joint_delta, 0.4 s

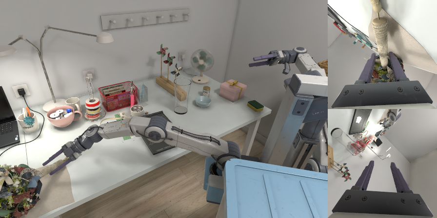R joints -5 39 42 84 105 -31, 716 90 402, -34 93 -13, -61 -11 79, 50. L joints 94 65 45 -73 36 134, 95 943 60, -61 66 -44, -31 -71 -64, 40. Torso joints 476. Camera -403 326 786, 82 17 -55, 22 -98 1

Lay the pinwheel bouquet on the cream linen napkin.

L465354673468525556530
